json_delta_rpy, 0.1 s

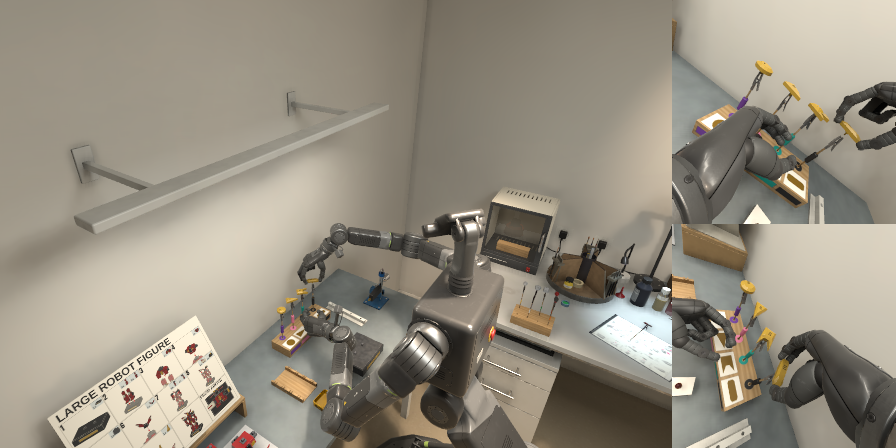R 614 -118 956, 1 2 -100, 68 73 3, 43, tips 15 19 124, 23 76 125, 6 78 125, -10 42 58, -22 41 53. L 549 -35 877, 60 -75 -28, -78 -63 0, 23, tips 15 -28 124, 23 -66 125, 6 -66 126, -10 -40 66, -21 -39 60. Base. Camera -230 941 1961, 50 -72 -48, -82 -57 0

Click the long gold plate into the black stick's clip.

{"right": {"position": {"x": 0.3, "y": -0.4, "z": -2.5}, "grip": 0.29}}
